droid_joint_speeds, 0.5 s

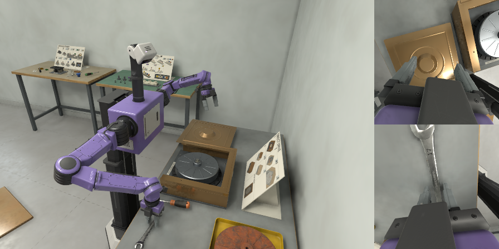R joints 92 103 64 131 -82 -86 149, 318 -400 15, 0 0 -100, -100 5 0, 32. L joints 113 107 93 128 -41 -113 35, 377 407 275, 34 -16 -93, -43 -91 0, 94. Torso joints 740. Base. Camera 689 -1083 941, -27 84 -47, 94 33 3

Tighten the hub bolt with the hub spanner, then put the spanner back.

[-0.01, -0.01, -0.02, -0.02, -0.02, 0.03, -0.01, 0.66, 0.00, 0.00, 0.00, 0.00, 0.00, 0.00, 0.00, 0.00, 0.000, 0.000, 0.000, 0.000]
